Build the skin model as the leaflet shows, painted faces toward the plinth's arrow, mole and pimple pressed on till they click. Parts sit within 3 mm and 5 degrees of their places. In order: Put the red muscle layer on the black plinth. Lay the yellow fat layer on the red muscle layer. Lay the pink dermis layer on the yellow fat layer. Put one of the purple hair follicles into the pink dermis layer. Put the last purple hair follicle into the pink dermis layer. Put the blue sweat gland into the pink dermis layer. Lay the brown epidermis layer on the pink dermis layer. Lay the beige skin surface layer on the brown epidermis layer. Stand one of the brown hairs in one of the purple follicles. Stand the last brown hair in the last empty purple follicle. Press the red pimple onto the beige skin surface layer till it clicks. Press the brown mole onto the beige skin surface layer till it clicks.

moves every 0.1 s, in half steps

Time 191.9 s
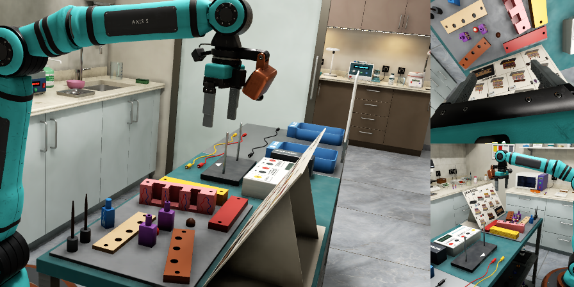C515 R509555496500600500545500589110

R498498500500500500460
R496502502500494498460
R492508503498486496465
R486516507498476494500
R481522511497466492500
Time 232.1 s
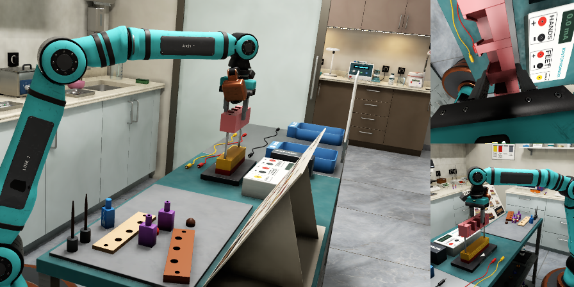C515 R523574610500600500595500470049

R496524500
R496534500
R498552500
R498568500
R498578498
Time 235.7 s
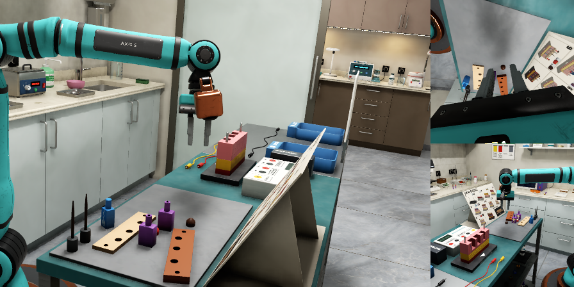C515 R496580532504596472599500514031

R452510367486482497500
R452510367486482497500
R452510367486484497500
R452508369486484497500
R452508369486482495500
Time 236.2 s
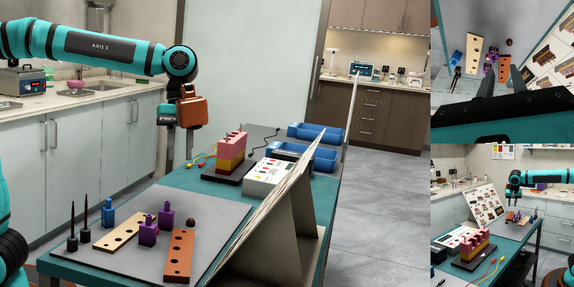C515 R486582504510593464596500527031

R452512369486482495500
R454512369486482495500
R456520371486482495500
R458524379488482495500
R466530404488484495500
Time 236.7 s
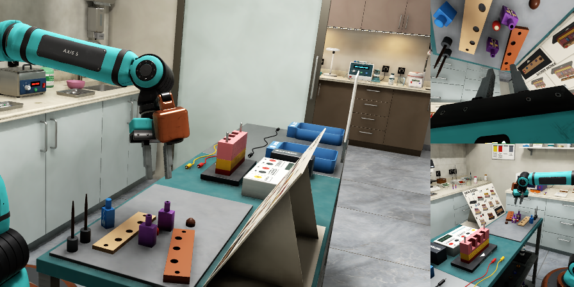C515 R477586477518589459592500540031

R474530432490488495500
R486522463
R493510484496496498500
hold
hold
hold
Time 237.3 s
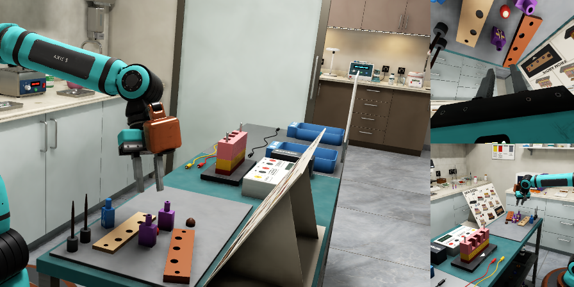C515 R475590470521588457590500544031

hold
hold
R500500502
hold
hold
R498498502
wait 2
R498520502
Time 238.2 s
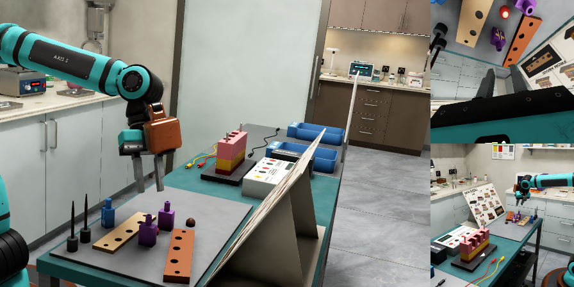C515 R475590470521588457590500544031

R498542502
R498570500
R498580500
R498574502
R498556502
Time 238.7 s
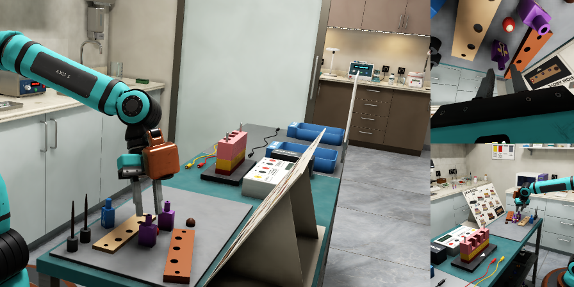C515 R475605470521587457590500544031

R498530502500500500500
hold
hold
R498498500500500500468
hold
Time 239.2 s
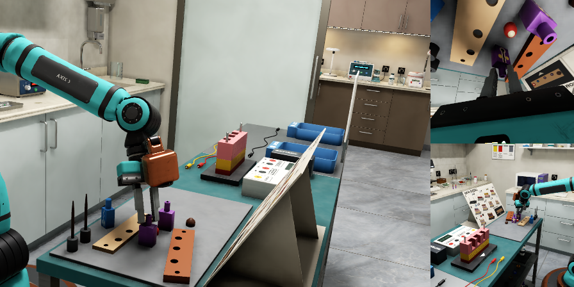C515 R475608470521588457590500544012

hold
hold
R500494502
R500478502
R500454502500496500500
R502422506500488500500
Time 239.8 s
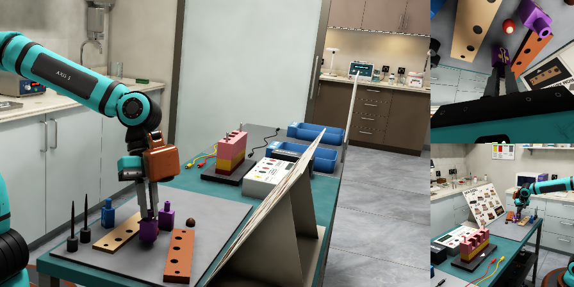C515 R475603470521588457589500545012

R503398514500478500500
R510386529500470500500
R513390541500468500500
R515410543500472500500
R512434537500480498500
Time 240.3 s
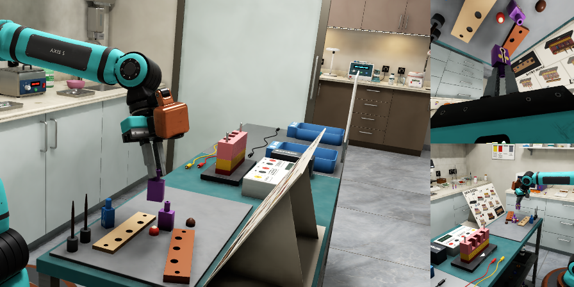C515 R478582477529588462579501562012

R506462524
hold
R500494504500498500500
hold
hold
hold
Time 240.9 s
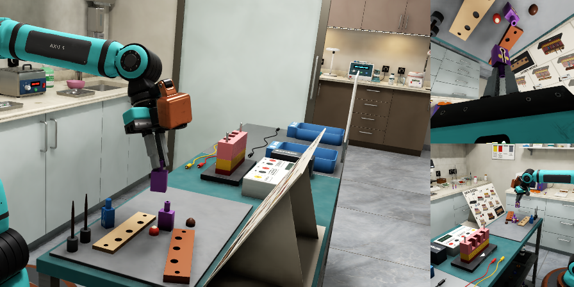C515 R479579479531588463577500564012

R506494524500494500500
R515488551500488500500
R528482588500478500500
R537476613500472500500
R542474629500468498500
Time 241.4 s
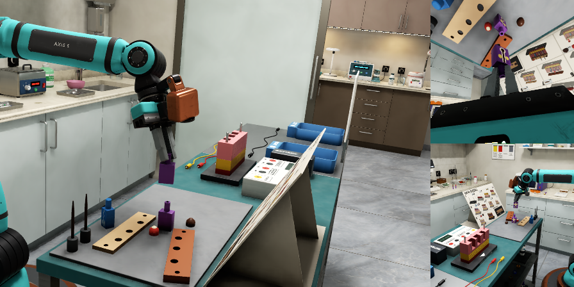C515 R483577491534587466569501572012

R543474635502466498500
R543474637502466498500
R545474637502466500500
R545474637502466500500
R545472637502466500500
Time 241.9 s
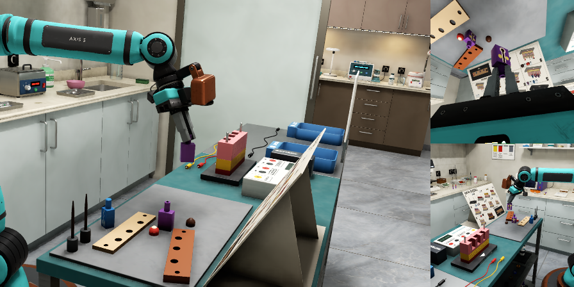C515 R492571520542587475550501587012

R543472639502466500500
R543472639502464498500
R543474639502464498500
R543472637502466498500
R543474639502466500500
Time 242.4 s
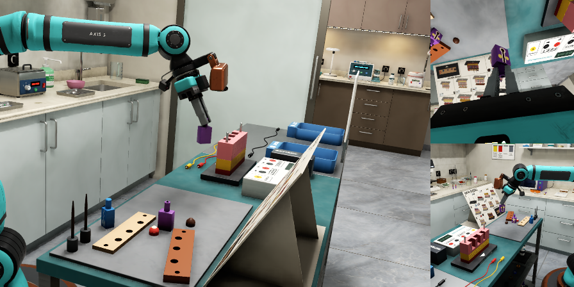C515 R502566549547587486527501596012

R543472639502466500500
R543474639502464500500
R543472637502464500500
R541474637502466500500
R541474639502466498500
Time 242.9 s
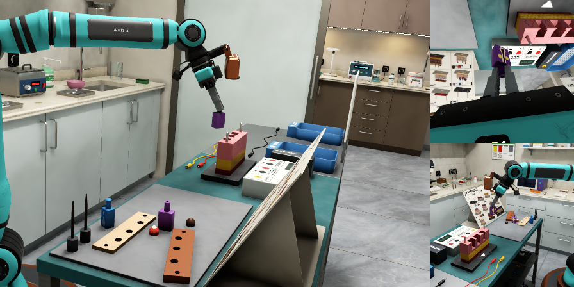C515 R511561578548588498502501600012

R541476639502464498500
R541482639502462498500
R541496637502460500500
R540516631502458500500
R533548612502456500500
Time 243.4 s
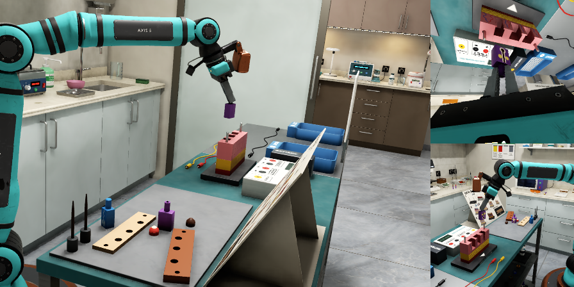C515 R520559607547588512475501597012

R525574586502458500500
R513578551502468500500
R504566524502480498500
R500540506
hold
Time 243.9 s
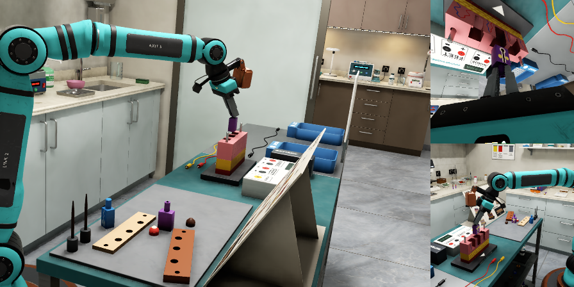C515 R523574619543587522455500589012

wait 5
R496496498
hold
hold
R496506498
R498516498500500502500
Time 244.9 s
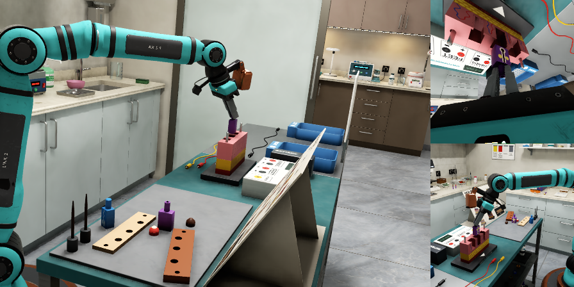C515 R523574619544587522455500589012

R498522498
R498526498
R496540500
R496554500
R496556500
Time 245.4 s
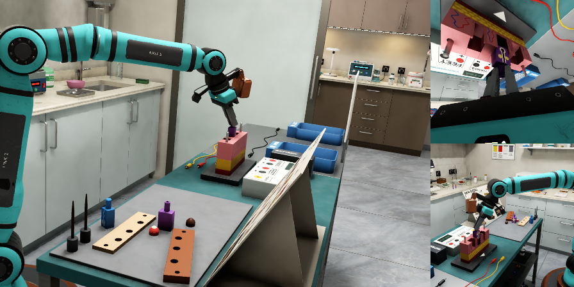C515 R523582619543588522455500589012

R498546500
R498528498
hold
hold
R496498500
